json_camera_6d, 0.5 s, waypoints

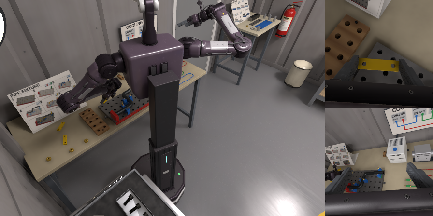R 143 -571 1380, -81 14 56, 50 -32 80, 110. L -427 -72 1499, -54 44 71, 34 -66 67, 79. Base. Camera 1126, 0 -71 -70
{"right": {"position": [0.143, -0.571, 1.380], "rotation": [-0.295, -0.936, -0.191, 0.500, -0.322, 0.804], "gripper": 0.110}, "left": {"position": [-0.427, -0.072, 1.499], "rotation": [-0.767, -0.607, -0.206, 0.341, -0.658, 0.671], "gripper": 0.079}, "base": [0.000, 0.000, 0.000]}

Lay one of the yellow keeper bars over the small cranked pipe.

{"right": {"position": [0.144, -0.571, 1.380], "rotation": [-0.294, -0.936, -0.193, 0.499, -0.323, 0.804], "gripper": 0.110}, "left": {"position": [-0.317, -0.112, 1.535], "rotation": [-0.654, -0.755, -0.057, 0.597, -0.560, 0.575], "gripper": 0.070}, "base": [0.000, 0.000, 0.000]}
